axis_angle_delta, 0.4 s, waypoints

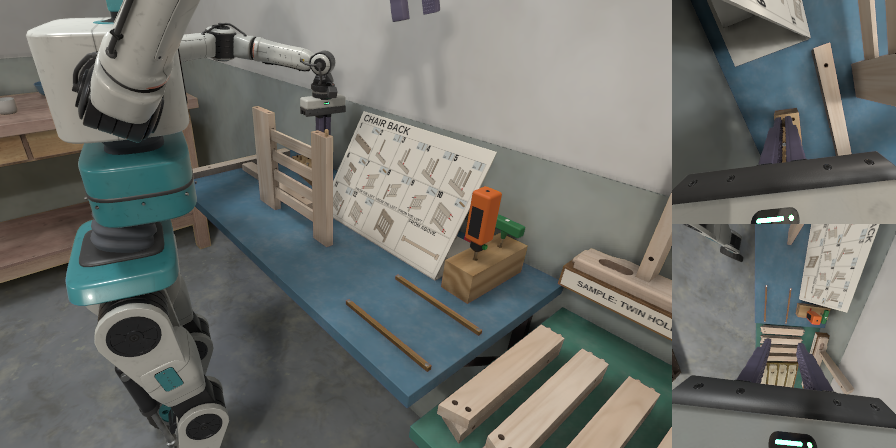R 447 -350 540, 17 -14 -98, 96 23 14, 48. L 546 273 119, -1 0 -100, -100 -9 1, 6. Base. Camera 97 -910 563, 34 81 -49, 92 -38 1

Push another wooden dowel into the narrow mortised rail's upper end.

right position: 0.0 0.0 0.0
left position: -5.2 -11.8 10.2; rotation: -0.49 0.87 0.05 0.8; gripper: 0.0
base: 0.0 0.0 0.0
